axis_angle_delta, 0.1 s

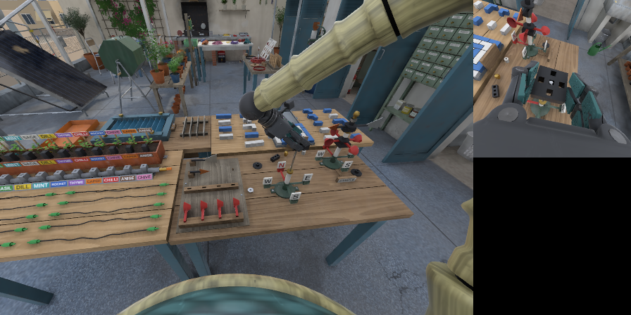R 660 -225 304, 12 -78 -62, -99 -13 -4, 57. Base. Camera 134 0 677, 75 0 -66, 1 -100 0

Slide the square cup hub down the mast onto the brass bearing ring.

position: 0.0 0.1 -0.8; rotation: -0.70 0.70 -0.11 0.8; gripper: 5.0
base: 0.0 0.0 0.0
